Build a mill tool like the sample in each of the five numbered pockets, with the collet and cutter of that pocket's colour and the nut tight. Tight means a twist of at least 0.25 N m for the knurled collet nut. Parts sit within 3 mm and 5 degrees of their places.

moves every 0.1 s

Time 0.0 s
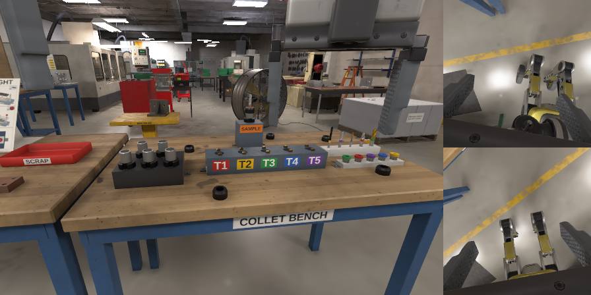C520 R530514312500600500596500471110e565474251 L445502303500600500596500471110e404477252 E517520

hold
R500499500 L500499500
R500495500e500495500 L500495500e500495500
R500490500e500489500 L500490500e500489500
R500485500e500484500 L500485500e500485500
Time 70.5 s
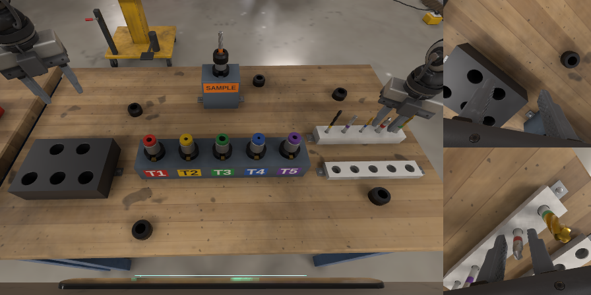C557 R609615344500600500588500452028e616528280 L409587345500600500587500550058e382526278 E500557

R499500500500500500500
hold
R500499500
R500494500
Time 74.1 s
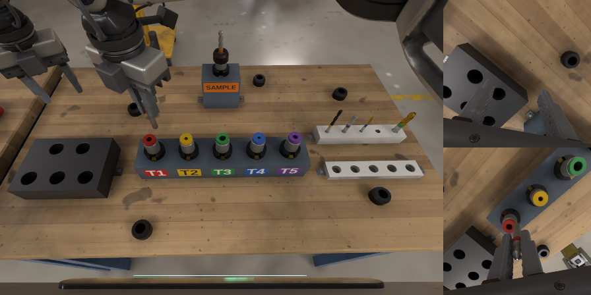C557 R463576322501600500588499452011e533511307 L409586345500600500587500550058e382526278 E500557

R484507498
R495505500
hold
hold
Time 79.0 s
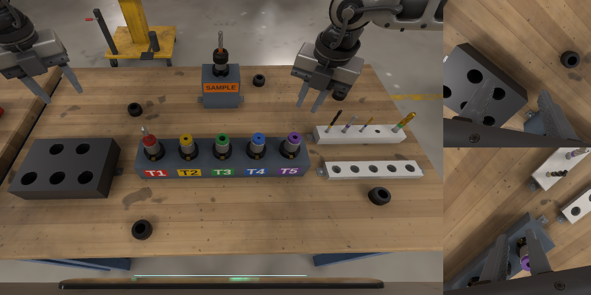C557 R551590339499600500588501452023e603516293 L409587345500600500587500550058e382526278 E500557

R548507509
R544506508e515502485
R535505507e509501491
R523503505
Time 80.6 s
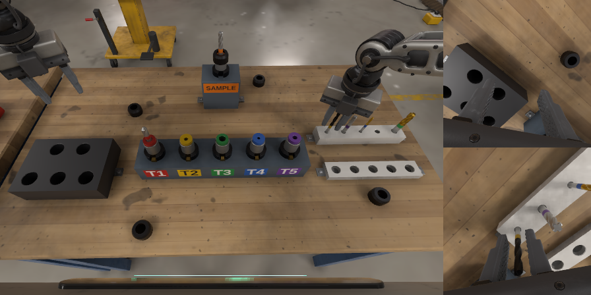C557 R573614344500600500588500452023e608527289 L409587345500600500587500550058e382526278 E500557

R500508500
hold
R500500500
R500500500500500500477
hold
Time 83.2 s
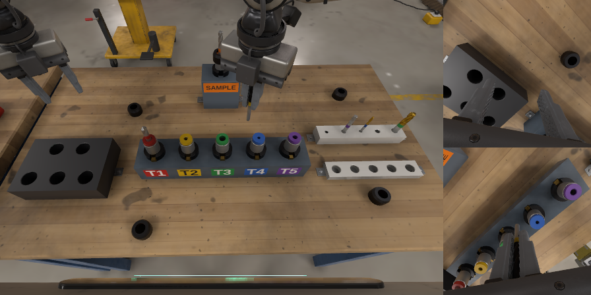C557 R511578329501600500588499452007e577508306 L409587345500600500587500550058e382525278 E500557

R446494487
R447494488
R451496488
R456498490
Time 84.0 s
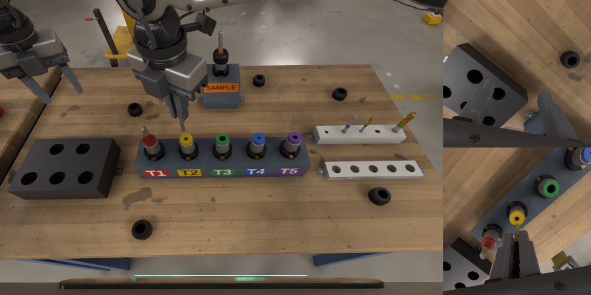C557 R479578321501600500588499452007e549509310 L409587345500600500587500550058e382525278 E500557

hold
R501505500
R501510501
R501514501
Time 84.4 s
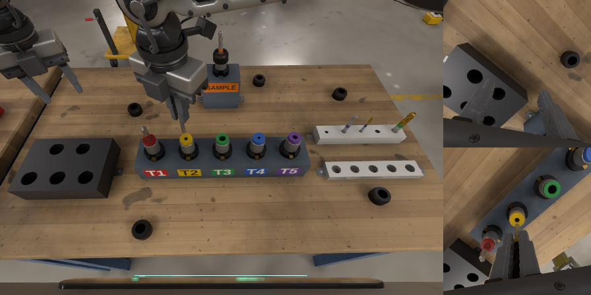C557 R480580322501600500588500452007e549511310 L409587345500600500587500550058e382525278 E500557

R500516500500500501500e499505501
R500514500
R500511500
R500513500
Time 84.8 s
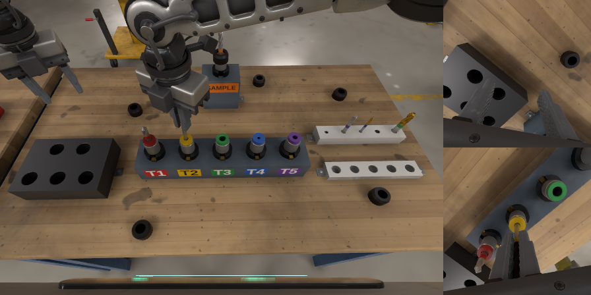C557 R480586322500600500588500452007e549513310 L409587345500600500587500550058e382525278 E500557

R500517500
R500518500
R500516500
R500513500
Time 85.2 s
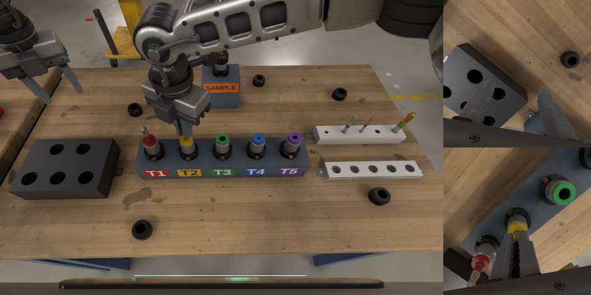C557 R480594322500600500588500452007e548517311 L409587345500600500587500550058e382525278 E500557

R500509500
hold
R500502500
hold
hold
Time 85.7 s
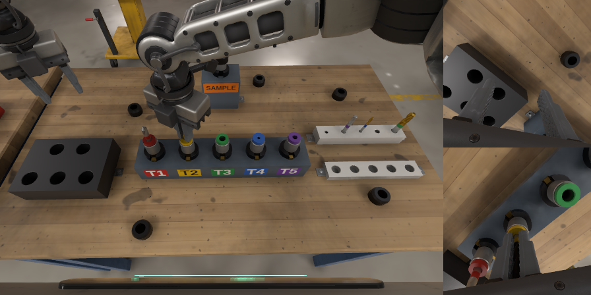C557 R480596322500600500588500452007e547518311 L409587345500600500587500550058e382525278 E500557

R500502500500500500512
hold
hold
hold
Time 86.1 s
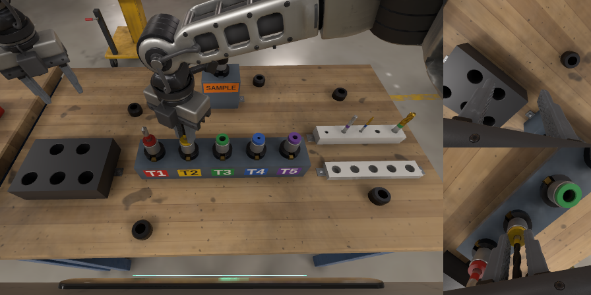C557 R480596322500600500588500452019e547519311 L409587345500600500587500550058e382525278 E500557

R500495499
R500489500
R500478500 L502502502
R501465500 L504505504
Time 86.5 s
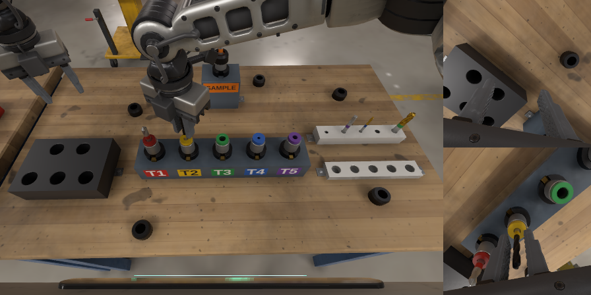C557 R480589322500600500588500452019e548516311 L409587345500600500587500550058e382525278 E500557

R502454501 L509512509
R503448501 L515519515
R504446501 L520525521
R506446501 L524530524
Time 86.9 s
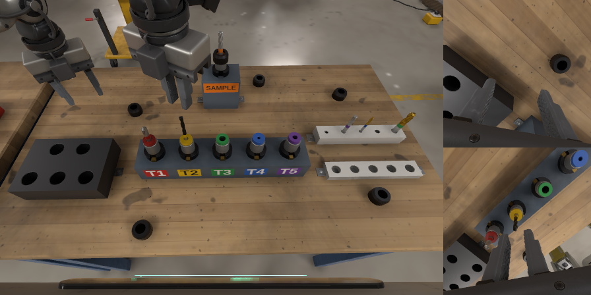C557 R481566322500600500588501452019e551505309 L416596353500600500587500550058e388529285 E500557

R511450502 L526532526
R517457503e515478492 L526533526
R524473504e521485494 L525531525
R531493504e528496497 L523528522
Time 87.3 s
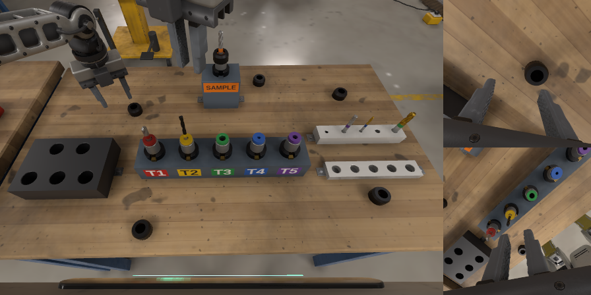C557 R490551323500600500588501452019e559496306 L427610363500600500587500550058e402536297 E500557

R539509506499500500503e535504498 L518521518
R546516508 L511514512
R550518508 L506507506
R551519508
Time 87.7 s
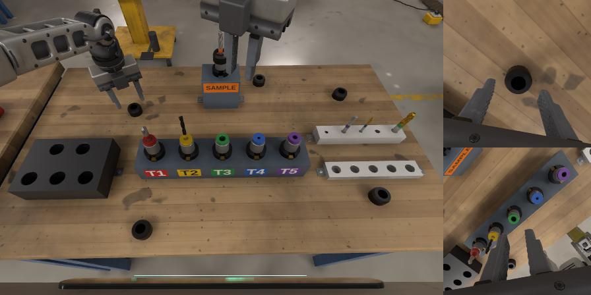C557 R510558327499600500588501452022e576499304 L432616368500600500587500550058e412540301 E500557

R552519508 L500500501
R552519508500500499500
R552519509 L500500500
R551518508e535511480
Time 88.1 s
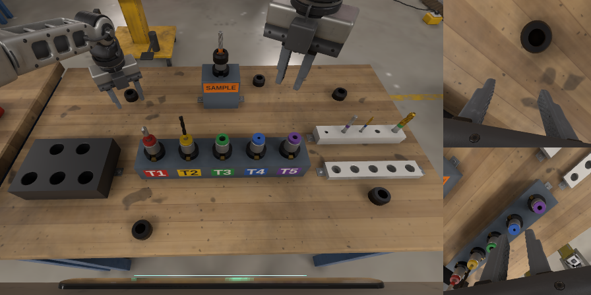C557 R533566330500600500588500452022e594506298 L432616368500600500587500550058e412540301 E500557

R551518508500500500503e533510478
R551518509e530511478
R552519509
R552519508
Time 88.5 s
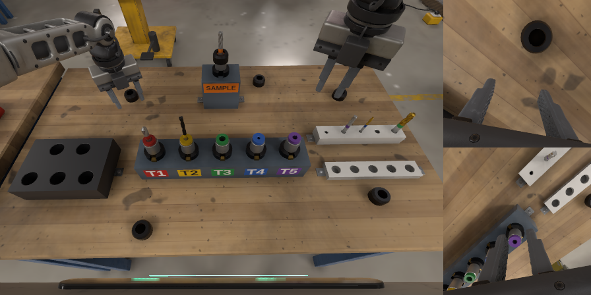C557 R555574334499600500588501452025e608511288 L432616368500600500587500550058e412540301 E500557

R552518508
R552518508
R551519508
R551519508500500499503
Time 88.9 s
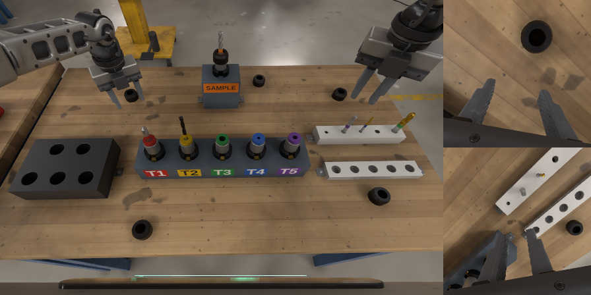C557 R578583338499600499588500452025e617517279 L432616368500600500587500550058e412540301 E500557

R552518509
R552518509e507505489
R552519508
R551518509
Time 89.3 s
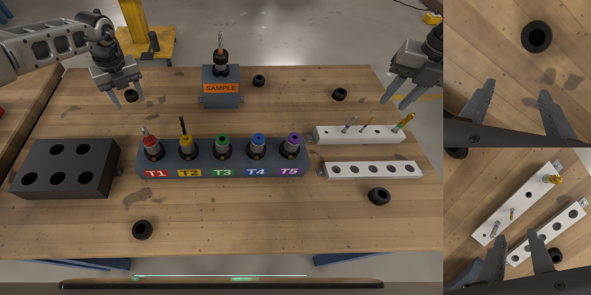C557 R601591341500600499588500452028e620520274 L432616368500600500587500550058e412540301 E500557

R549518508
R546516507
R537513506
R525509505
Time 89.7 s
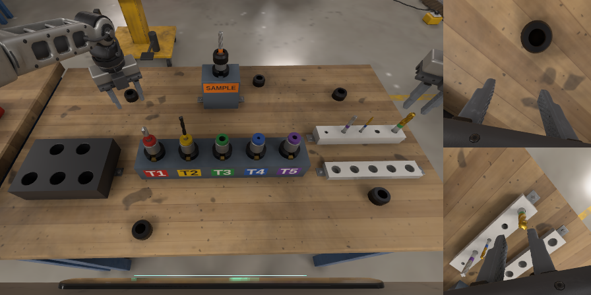C557 R619597344500600499588500452028e620524274 L432616368500600500587500550058e412540301 E500557

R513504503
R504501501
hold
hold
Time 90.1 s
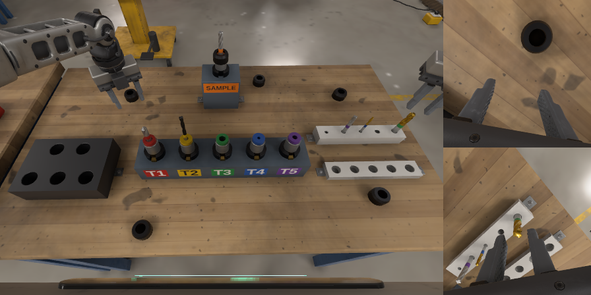C557 R621598345500600500588500452028e619524275 L432616368500600500587500550058e412540301 E500557

hold
R500505500 L499500503501500501500
R500511499 L498500507503500502500
R500519499501500500500 L496500513506500503500
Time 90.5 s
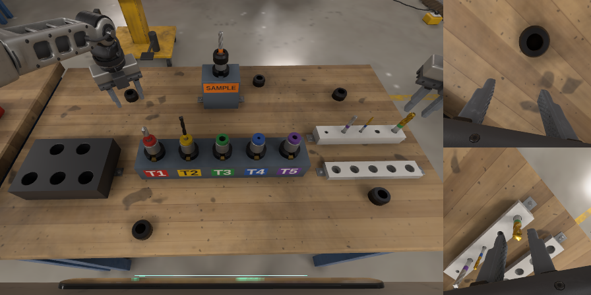C557 R621601345500600500588500452028e619525275 L431616370498600503587500550058e412540302 E500557

R500524499 L493500518509500505500
R500527500 L491500522511500506500
R500527500 L490500525513500507500
R500521500 L490500524512500507500
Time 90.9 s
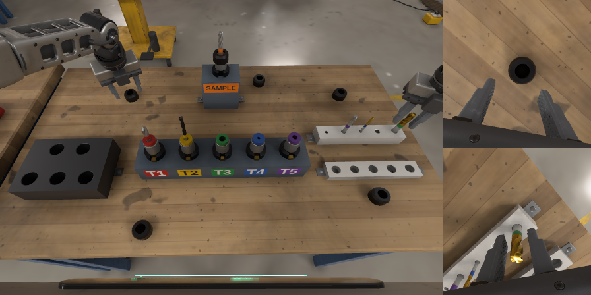C557 R621613344500600500588500452028e618530277 L427616380489597520587500550058e414540302 E500557

R500513500 L492499520511500506500
R500506500 L494499514508500504500
L496500509505500503500
hold
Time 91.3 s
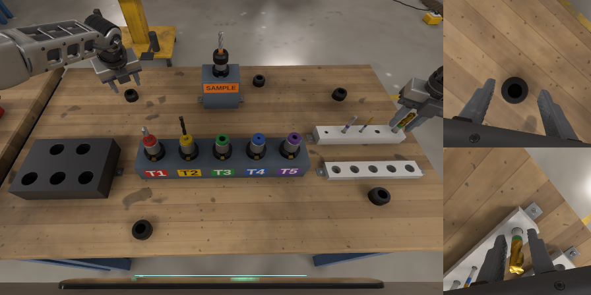C557 R621615344500600500588500452028e617531278 L425616385483594530587500550058e416541303 E500557

hold
hold
R500500500500501500472
hold
R500500500500500500500
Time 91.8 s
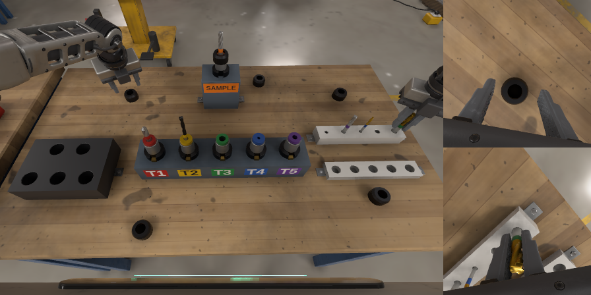C557 R621615344500600501587500451014e617531278 L425616385483594530587500550058e416541303 E500557

hold
R500497500e500495501 L500502500
R500490500 L500506500
R500478500 L500512500
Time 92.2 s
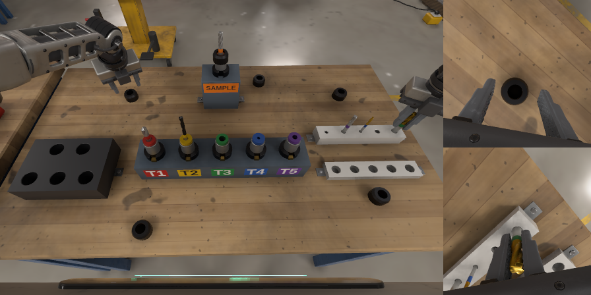C557 R621613344500600501588500452013e617529278 L425617385483594530587500550058e416541303 E500557

R500464500 L500518499
R496454500 L500519499
R489450498 L499515500
R479454495 L500509500
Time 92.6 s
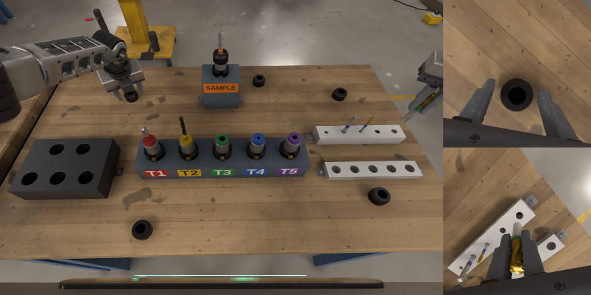C557 R619595344500600501588500452014e620523273 L425624385483594529587500550058e420546303 E500557

R466462494
R455473492
R449483491e498492503
R447490490e496491506
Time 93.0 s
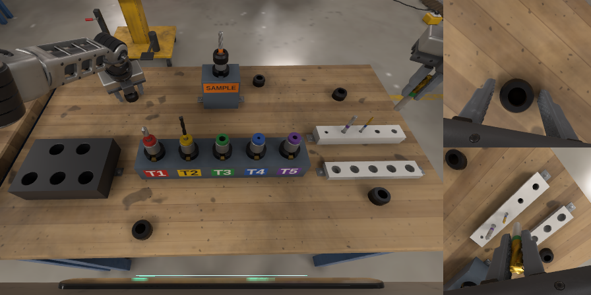C557 R601582341500600501587500452013e621518272 L425625385483594530587500550058e420546303 E500557

R446494490
R445496490
R445497490
R445497490
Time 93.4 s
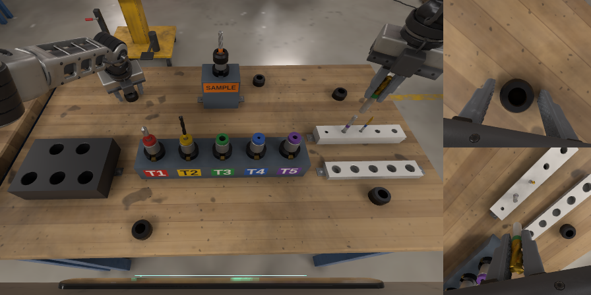C557 R577580336500600501587500452014e618516277 L425625385483594530587500550058e420546303 E500557

R446497490
R446496490e480492524
R446496490e477491525
R446496490e474493526
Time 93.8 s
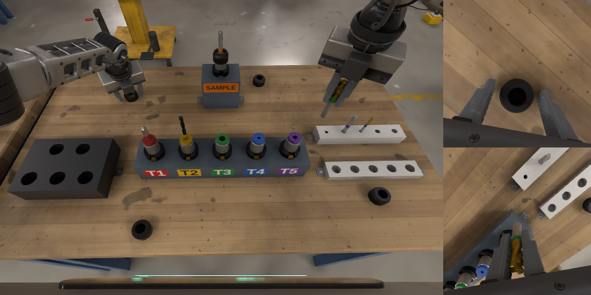C557 R553578332500600500588500452014e609513287 L425625385483594530587500550058e420546303 E500557

R446496491e470495527
R446497490e467494526
R446497490e463493525
R445496490
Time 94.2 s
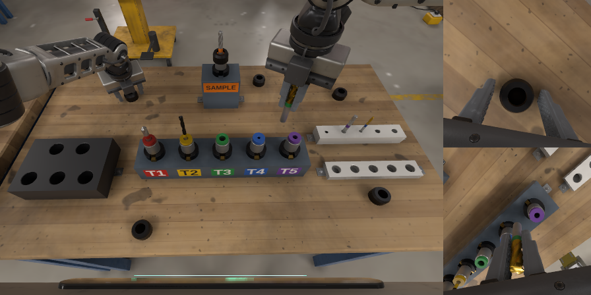C557 R530577327501600500587500452014e595510299 L425625385483594530587500550058e420546303 E500557

R445496490
R448499490
R452501491
R462503493
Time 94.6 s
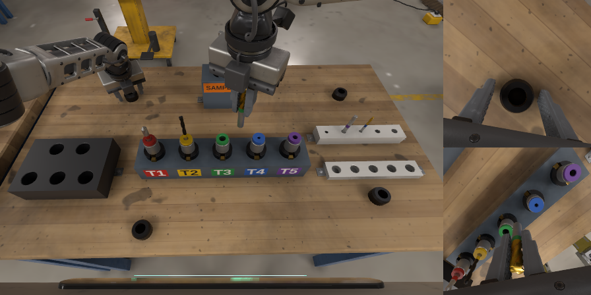C557 R507577323501600500587500452014e576510307 L425625385483594530587500550058e420546303 E500557

R476504496
R488504498
R496502499
hold
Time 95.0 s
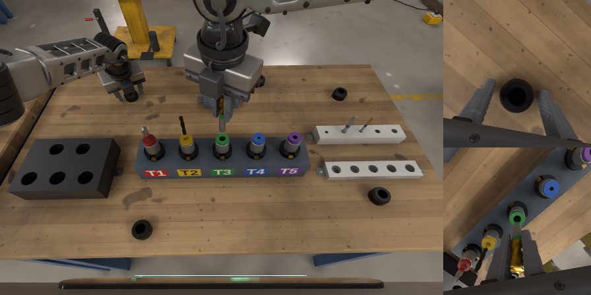C557 R500578322500600501588500452014e570511309 L425625385483594530587500550058e420546303 E500557

hold
R500505500
R500510500
R500514501
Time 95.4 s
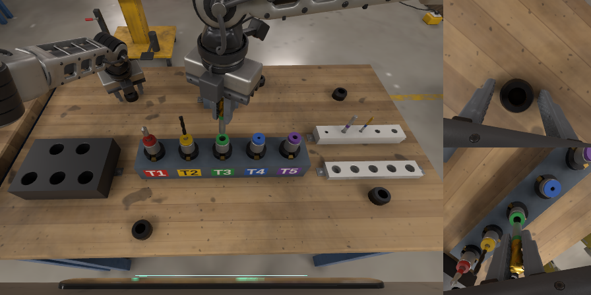C557 R500580322500600500588500452014e570512309 L425625385483594530587500550058e420546303 E500557

R500515501499499500500
R500514500
R500511500500500500500
R500513500
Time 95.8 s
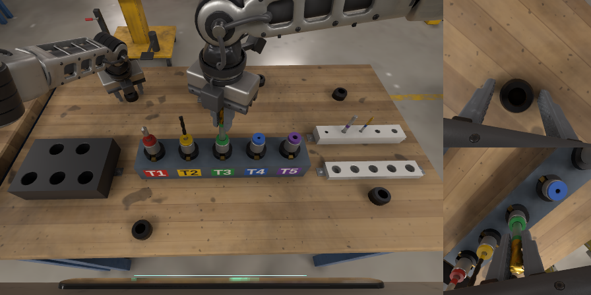C557 R500586322500600500588500452014e569515310 L425625385483594530587500550058e420546303 E500557

R500517500
R500518500e497506501
R500516500
R500513500
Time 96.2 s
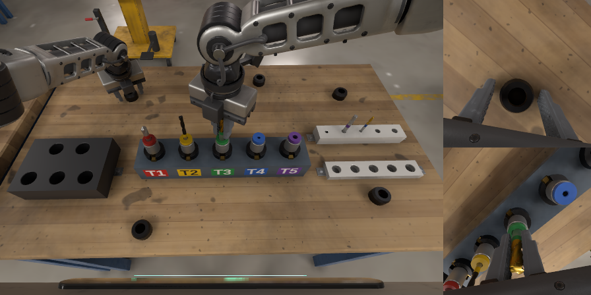C557 R500594322500600500588500452014e568518310 L425625385483594530587500550058e420546303 E500557

R500509500
R500504500
hold
hold
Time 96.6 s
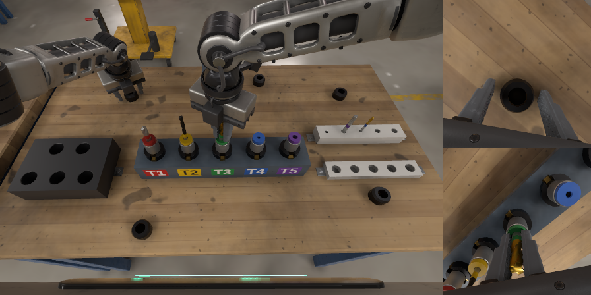C557 R500596322500600500588500452014e568519310 L425625385483594530587500550058e420546303 E500557

R501503500500500500512 L500501500500500500460
L500501500500500500460
L500500500500500500460
L500500500500500500490
R500496500 L500497500500500500490
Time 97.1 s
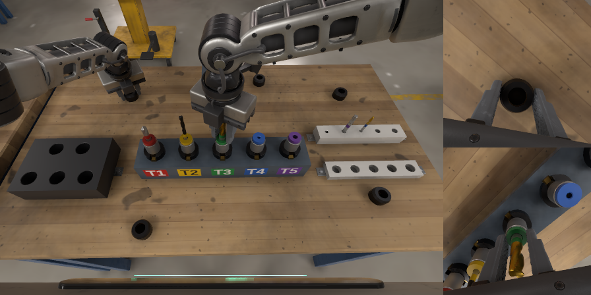C557 R500596322500600500588500452026e568519310 L425625385483594530587500550041e420546303 E500557

R500490500 L500491500500500500490
R500480500 L502482497
R500469500 L506474490500501500500
R501465500 L510469480500502499500
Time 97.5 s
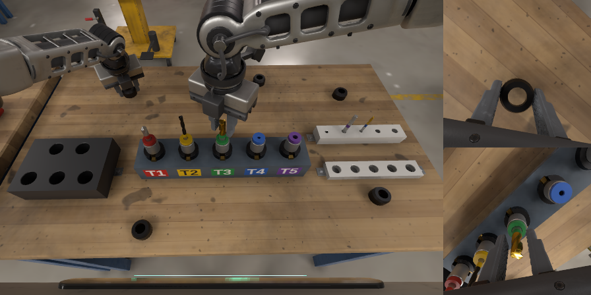C557 R500588322500600500588500452026e569515309 L426618383483594530587500549041e414541302 E500557

R502468500 L515467471500502499500
R511477502 L519468465499503500500
R526488506 L521470462499504500500
R539498509 L522471461499503500500
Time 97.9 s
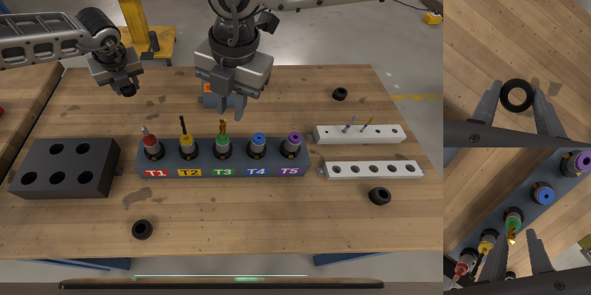C557 R506578323500600500588500452026e575510307 L434604369485594531589499545041e401532296 E500557

R546505511 L522472461499503500500
R549510511e539503484 L521473461500504500500
R550512511 L521473460500504500500
R550512511 L522473460499503500500
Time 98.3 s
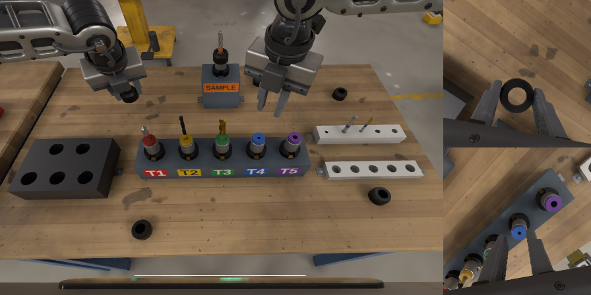C557 R527581328500600500588500452026e592512301 L443592351486594532592499540041e394526291 E500557

R550513511 L522474460499503500500
R550514511 L522475460499504500500
R549514511 L523477459499504500500
R549513511500500500497 L522482461500503500500
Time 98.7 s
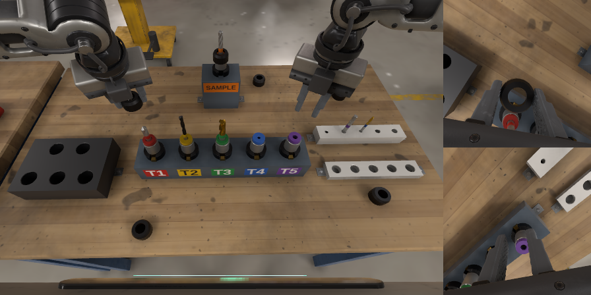C557 R548587333500600500588500452026e605517292 L452581334488594532594500535041e392522290 E500557

R550513511e520504480 L520490464500503500500
R550513511 L515499473499503500500
R548512512 L508507486
R549513511 L503508495
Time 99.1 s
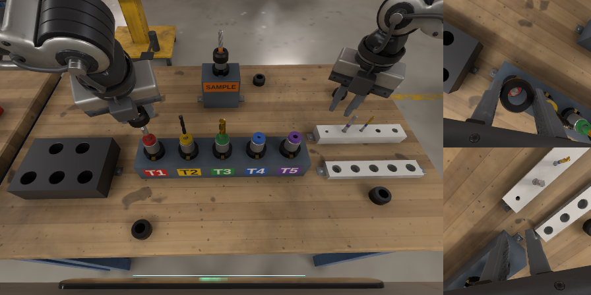C557 R570592338499600500588500452023e613519283 L458580322489594533595500532041e394521291 E500557

R549514511 L501504498
R547513511
R543511510 L501500500
R534509508
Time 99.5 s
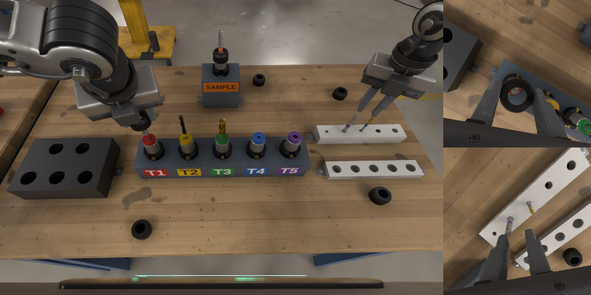C557 R591598343499600499588500452023e617522279 L459581322489594532595500532041e394522291 E500557

R523506505
R512503503
hold
R501500500
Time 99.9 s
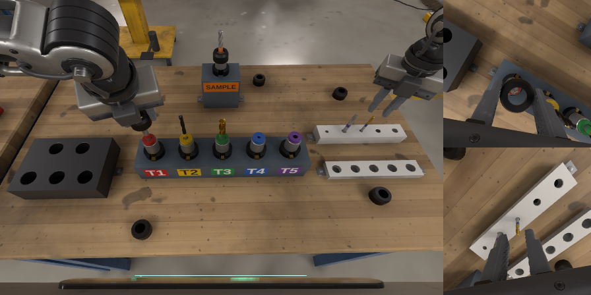C557 R597600344500600500588500452023e617523278 L459581322489594532595500532041e394522291 E500557

R500500500
hold
R500502500 L499503500
R500505500e499499502 L499508500
R500511499e498500503 L499516500
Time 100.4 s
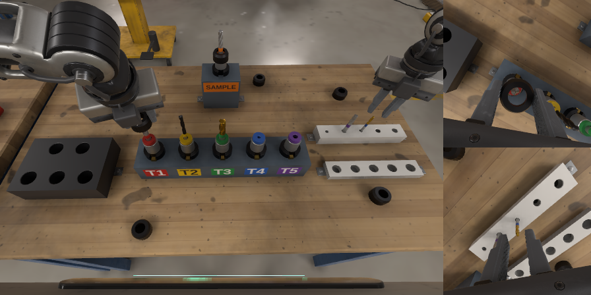C557 R597601344500600500588500452023e617524279 L459583322489594532595500532041e394523291 E500557

R499518499 L499525500
R499523500 L500527500
R500524500 L500522500
R501521500501501499500 L500516500
